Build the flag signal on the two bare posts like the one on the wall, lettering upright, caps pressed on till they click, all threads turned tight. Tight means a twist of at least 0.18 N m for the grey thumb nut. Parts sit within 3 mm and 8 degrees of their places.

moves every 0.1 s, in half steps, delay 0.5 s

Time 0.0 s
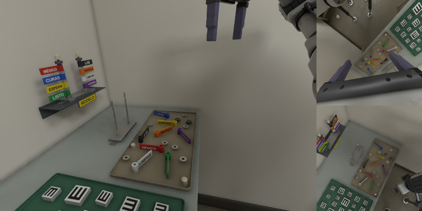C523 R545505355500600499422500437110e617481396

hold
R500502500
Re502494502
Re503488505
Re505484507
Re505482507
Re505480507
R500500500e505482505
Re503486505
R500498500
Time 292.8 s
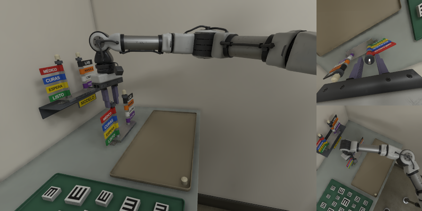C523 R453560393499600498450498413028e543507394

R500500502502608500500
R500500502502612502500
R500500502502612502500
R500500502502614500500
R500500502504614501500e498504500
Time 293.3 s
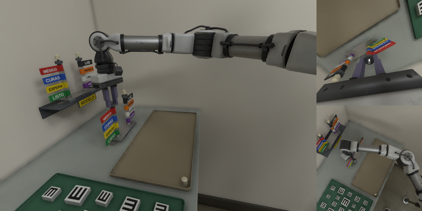C523 R453560393499600498441498419025e543507394

R500500502504614501500
R502500502504614501500
R502500502504614503500
R502500502504614503500
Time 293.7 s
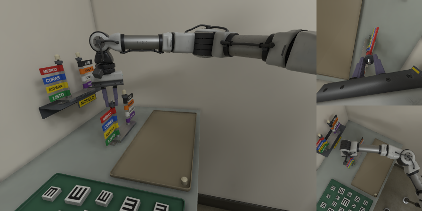C523 R453560393499600499401498487025e543507395

R502500502504614501500
R502500502504614501500
R502500502504612501500
R502500502504612501500
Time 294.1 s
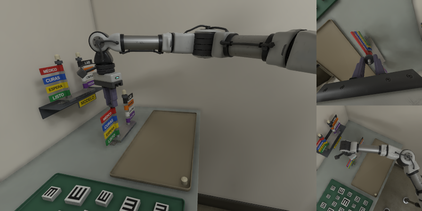C523 R453560393499600500432499574025e543507394

R502500502504614501500
R502500502506614501500
R502500500504614499500
R502500500504614499500
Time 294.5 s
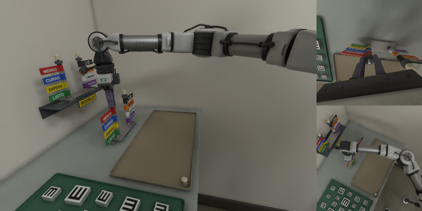C523 R453560393500600500511500599025e543506394

R502500500502612498500
R502500500502612498500
R502500500502614498500
R502500500502614500500
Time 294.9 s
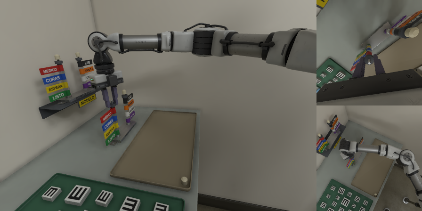C523 R453560393500600500575500566025e542505394

R502500500502614500500
R502500500502614500500
R500500500502610500500
R500500500502576500500
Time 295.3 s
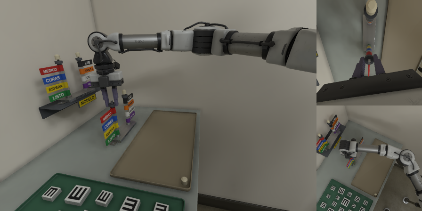C523 R453560393501600499599499488025e542505394

hold
R500500500502506498500
hold
hold
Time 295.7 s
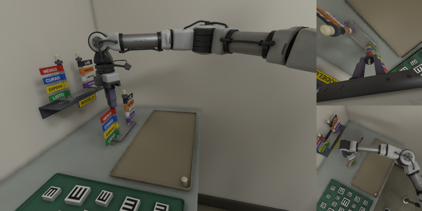C523 R454560393501600498548498412025e543503394

R500500500502500500513
hold
hold
hold
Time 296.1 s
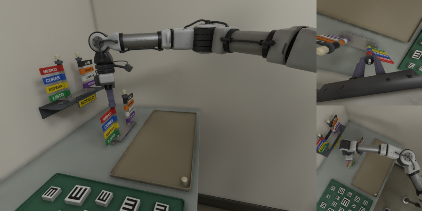C523 R454560393501600498526498404025e543503394

R500500502500496500500
R500500502500462500500
R500500500500418500500
R500500498500392498500
R502500500500388498500
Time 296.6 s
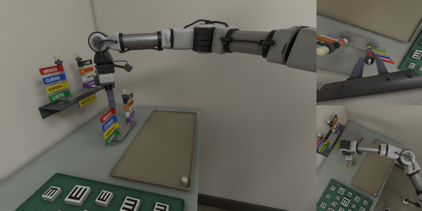C523 R454560393501600498526498403038e543503394

R500500500498388498500
R500500502498386498500
R500500500498386500500
R502500500500388500500
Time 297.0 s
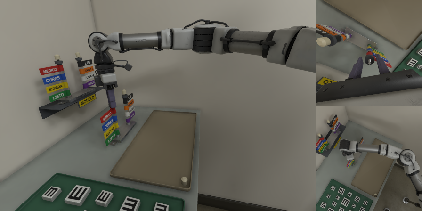C523 R453560393501600499553499415038e543503394

R500500502500388498500
R498500500498386498500
R498500500498386500500
R500500500500386500500
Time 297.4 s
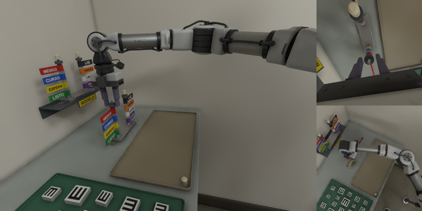C523 R454560393502600500599498484038e542504393

R500500500500386498500e502512502
R500500500498386498500
R500502500498388498500
R500500500498388500500
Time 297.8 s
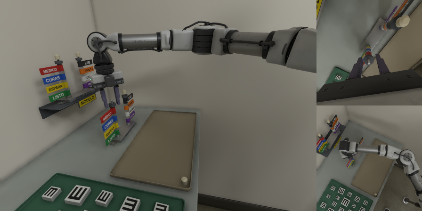C523 R453560393501600501578498563038e542504393

R500500500498386500500
R500500500498386498500
R500500500500388498500
R500500500500388500500
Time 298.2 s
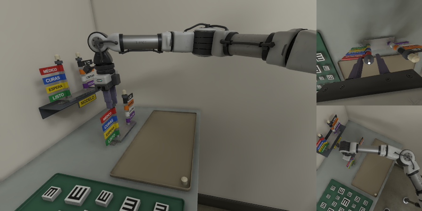C523 R453560393500600502504498600038e543506394

R500500500498386500500
R500500500498386498500
R500500500498388498500
R500500500500388498500
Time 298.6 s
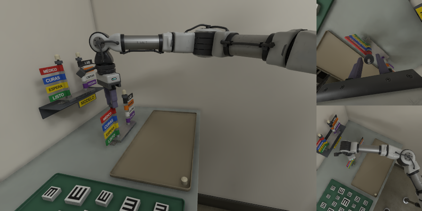C523 R454560393499600501428499569038e543506395

R500500500500386498500
R500500498498388498462
R500500498498424500500
R500500500500470500500
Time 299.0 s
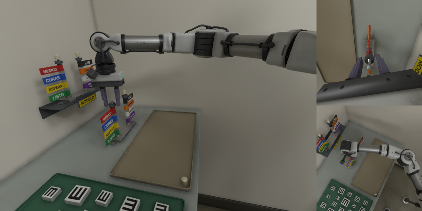C523 R453560393498600500400498492038e544507395

hold
R500500500
hold
R500500500500504500500
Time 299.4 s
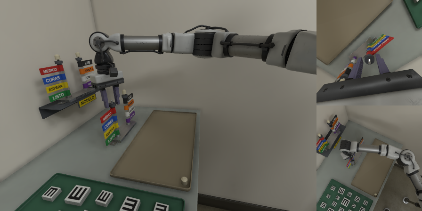C523 R453560393499600499439499421038e543507394

R500500500500538500500
R500500500500584500500
R500500502502610502500e504504503
R500500502502614502500
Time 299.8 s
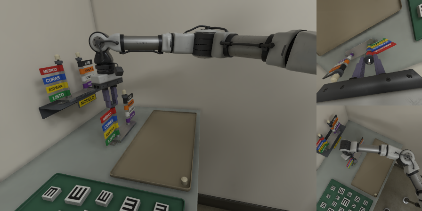C523 R453560393499600499450498413025e543507394

R500500502502614502500
R500500502502616502500
R500500502504616503500
R500500502504616503500
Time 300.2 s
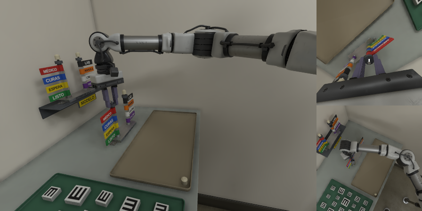C523 R453560393499600499420499440025e543507394

R500500502504616503500
R502500502504616503500
R502500502504616503500
R502500502504616503500
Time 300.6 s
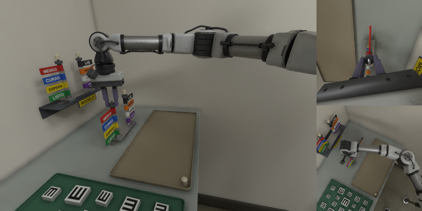C523 R453560393499600499401499511025e543507395

R502500502504614501500
R502500502504614501500
R502500502506616501500
R502500502506616501500
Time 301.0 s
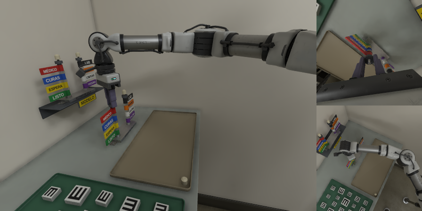C523 R453560393499600500444500583025e543506394

R502500502504616499500
R502500502504616499500
R502500502504614499500
R502500500504614499500
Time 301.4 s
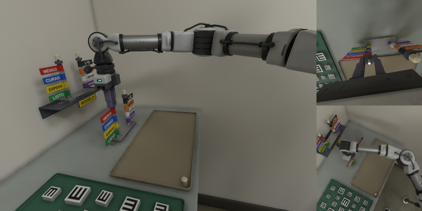C523 R453560393500600500526500597025e543505394

R502500500502598498500e498500498
R502500500502578498500
R502500500502566498500
R502500500502564500500
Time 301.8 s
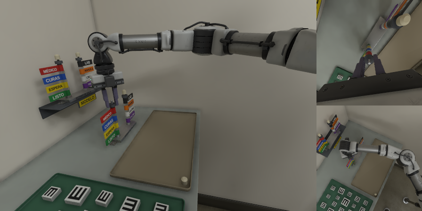C523 R453561393501600500590500543025e542504394

R502500500502564500500
R502500500502564500500
R502500500502564500500
R502500500502564500500
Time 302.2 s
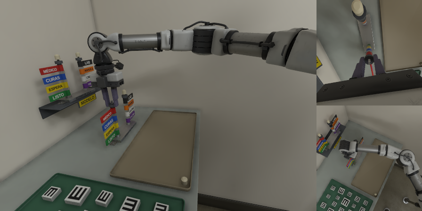C523 R453561393501600499596499473025e542504393

R502500500502562500500
R502500500502560500500
R502500500502542500500
R502500500502518500500
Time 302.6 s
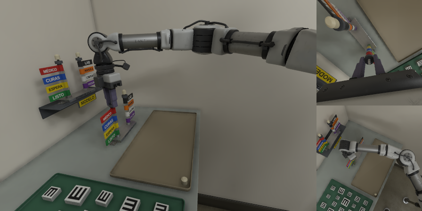C523 R453561393501600498568498427025e542503393

hold
hold
R500500500500500500500
hold
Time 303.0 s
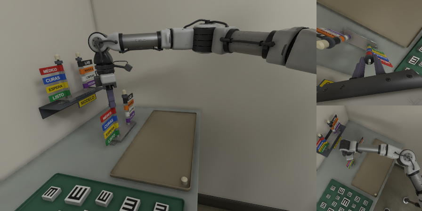C523 R453561393501600498534498406025e542503393

hold
hold
R500500500500500500513
hold
hold
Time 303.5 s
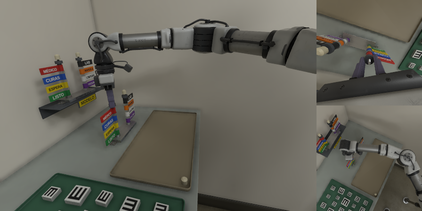C523 R453561393501600498526498403025e543502393

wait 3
R500500500500498500500
R500500500502466500500
R502500500502426500500
R502498500500402498500
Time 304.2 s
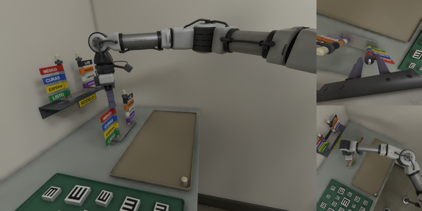C523 R453561393501600498525498403038e543502393

R500500500498396498500
R498500500498394498500
R500500502498394498500
R502500500500396500500
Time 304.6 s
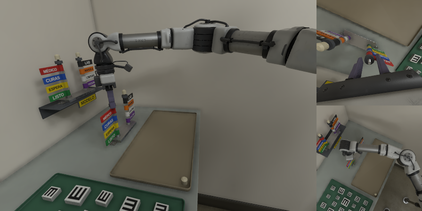C523 R453561393501600499542499409038e543502393

R500500500500396500500
R500500500498394498500
R500500500498394498500
R500502502498396500500
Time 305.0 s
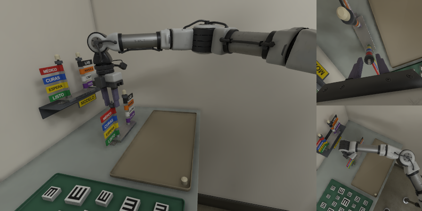C523 R453561393502600500594498465038e542503393

R500500502500396500462
R500500500500426500500
R500500498500468500500
hold
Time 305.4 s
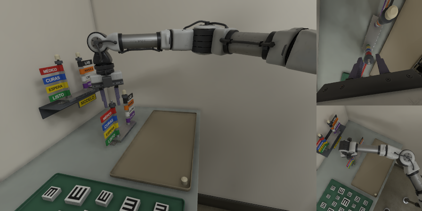C523 R454560393502600501591498541038e542504393

hold
hold
hold
R500500502500520500500
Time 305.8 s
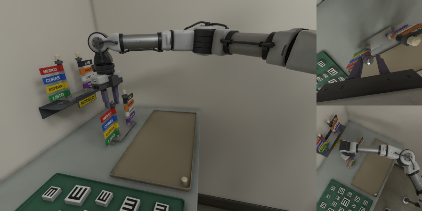C523 R454561393500600501550499586038e543504394

R502500502500546500500
R502500502500560500500
R502500502502564500500
R502500502502564500500
R502500502502564500500
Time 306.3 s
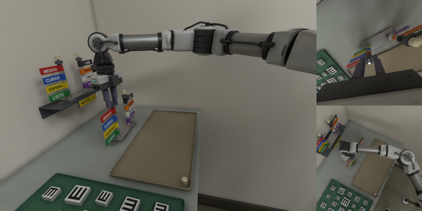C523 R453561393500600501549499587025e543504394

R502498502502564500500e498504500
R502498502502566500500
R502498502502566500500
R502498502502564500500
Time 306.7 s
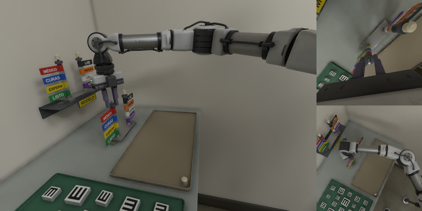C523 R453561393501600501578499562025e542504394

R502498502502564500500
R502498502502566500500
R502498502502566500500
R502498502502564500500
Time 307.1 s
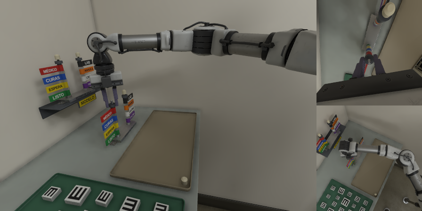C523 R453561393502600500598499520025e542504393

R502498502502564500500
R502498502504564501500
R502498502504564501500
R502498502502564500500
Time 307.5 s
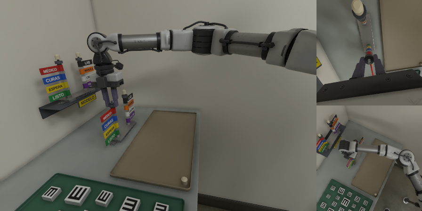C523 R453561393502600499596498473025e542504393

R502498502502554500500
R502498502502536500500
R502498502502526500500
R502498502502522500500
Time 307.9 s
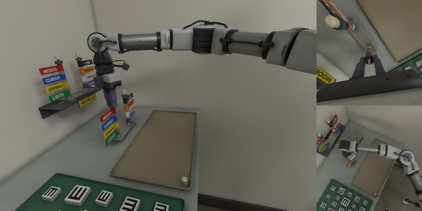C523 R453561393501600498574498432025e542503393

R502498502502522500500
R502498500502522500500
R502498500502516500500
R502498500502508500500
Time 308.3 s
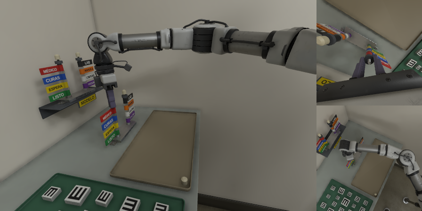C523 R453561393501600498544498410025e542503393

hold
hold
R500500500500500500500
hold
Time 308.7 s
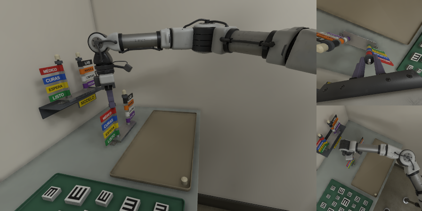C523 R453561393501600498530498405025e542502393

hold
hold
R500500500500500500513
hold
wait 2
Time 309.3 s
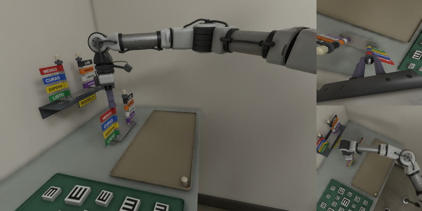C523 R453561393501600498527498404025e542502393

R500500500500494500500
R502498500502458500500
R502498500500418500500
R502498502500400500500
R500500500500396498500
R500500500500394498500
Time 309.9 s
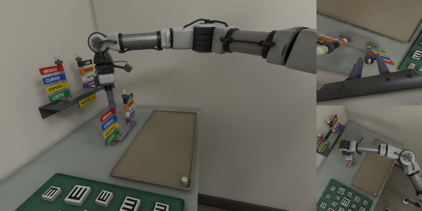C523 R453561393501600498527498404038e542502393

R500500500498394498500
R502500502498396498500
R500500500498402500462
R500500500500438500500
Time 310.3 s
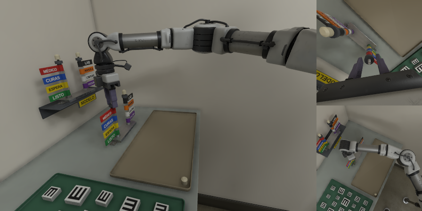C523 R454560393501600499570499428038e542503393

R500502500500478500500
hold
hold
hold
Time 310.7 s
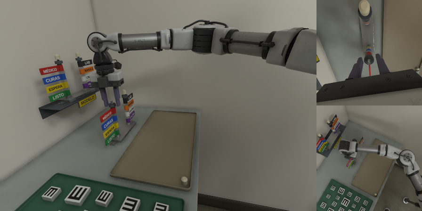C523 R454560393502600500600498499038e542503393

R502500500500508498500
R502500500500548500500
R502500500500586500500
R502498500500566500500
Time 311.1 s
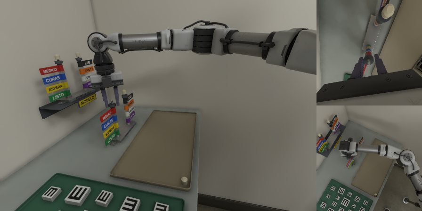C523 R453561393501600500596499526026e542504393

R502498500500526500500
hold
hold
R502498500502550500500
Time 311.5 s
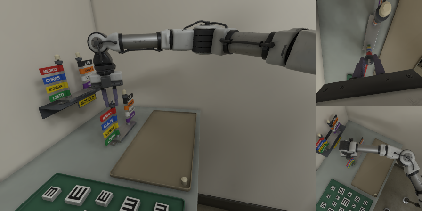C523 R453561393501600500599499512025e542504393

R502498500502592500500
R502498500502570500500
R500498500502528500500
hold
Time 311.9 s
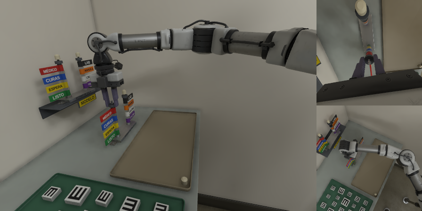C523 R453561393501600500599499484025e542503393

hold
R502498500500502500500
hold
R500498500500528500500
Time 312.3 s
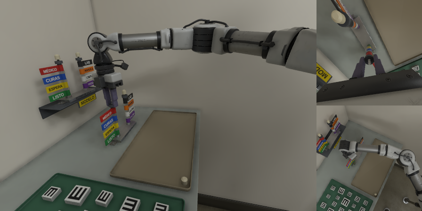C523 R454561393501600499583498445025e542503393

R500498500502574500500
R500498500502582500500
R500498500500546500500
R500498500500516500500
hold
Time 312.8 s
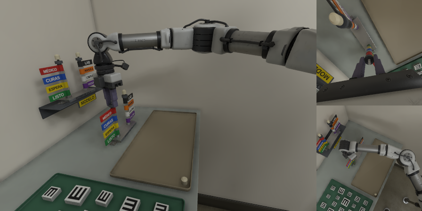C523 R454561393501600499581498441025e542502393

hold
hold
hold
R500498500500518500500e502504500
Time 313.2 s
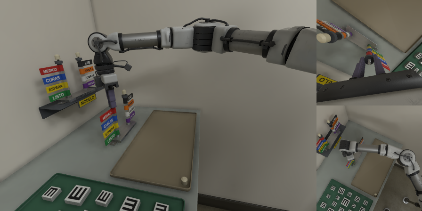C523 R454561393501600499551498414025e542502393

R500498500500532500500
R500498500500526500500
hold
R500498500500506500500
hold
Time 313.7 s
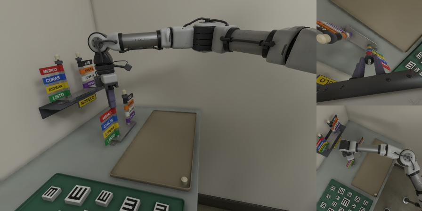C523 R454561393501600499547498412025e542502393

hold
hold
hold
hold
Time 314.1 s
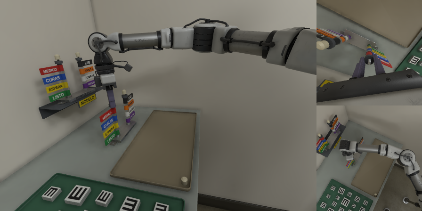C523 R454561393501600499538498408025e542502393

R500496500
hold
hold
R500496500500502500513
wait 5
R502502500500478500500
